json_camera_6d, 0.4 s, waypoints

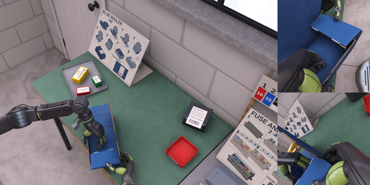R -106 299 1170, -75 -33 57, 66 -45 60, 65, tips 18 9 124, 21 88 125, 4 89 125, -12 87 121, -27 89 109. L -228 248 1263, -34 75 58, -93 -36 -8, 49, tips 16 -15 124, 21 -78 125, 4 -80 125, -12 -76 122, -27 -77 109. Base. Camera 2012, 0 -64 -77
{"right": {"position": [-0.106, 0.299, 1.170], "rotation": [-0.053, -0.828, -0.558, 0.657, -0.450, 0.605], "gripper": 0.065, "thumb": [0.018, 0.009, 0.124], "index": [0.021, 0.088, 0.125], "middle": [0.004, 0.089, 0.125], "ring": [-0.012, 0.087, 0.121], "little": [-0.027, 0.089, 0.109]}, "left": {"position": [-0.228, 0.248, 1.263], "rotation": [-0.148, 0.561, -0.814, -0.930, -0.359, -0.078], "gripper": 0.049, "thumb": [0.016, -0.015, 0.124], "index": [0.021, -0.078, 0.125], "middle": [0.004, -0.080, 0.125], "ring": [-0.012, -0.076, 0.122], "little": [-0.027, -0.077, 0.109]}, "base": [0.000, 0.000, 0.000]}

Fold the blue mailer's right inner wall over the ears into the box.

{"right": {"position": [-0.108, 0.301, 1.173], "rotation": [-0.078, -0.822, -0.564, 0.662, -0.466, 0.588], "gripper": 0.062, "thumb": [0.015, 0.011, 0.124], "index": [0.021, 0.086, 0.125], "middle": [0.004, 0.089, 0.125], "ring": [-0.012, 0.087, 0.121], "little": [-0.027, 0.091, 0.109]}, "left": {"position": [-0.227, 0.251, 1.266], "rotation": [-0.143, 0.560, -0.816, -0.928, -0.362, -0.086], "gripper": 0.050, "thumb": [0.015, -0.014, 0.124], "index": [0.021, -0.077, 0.125], "middle": [0.004, -0.080, 0.125], "ring": [-0.013, -0.075, 0.122], "little": [-0.027, -0.077, 0.109]}, "base": [0.000, 0.000, 0.000]}
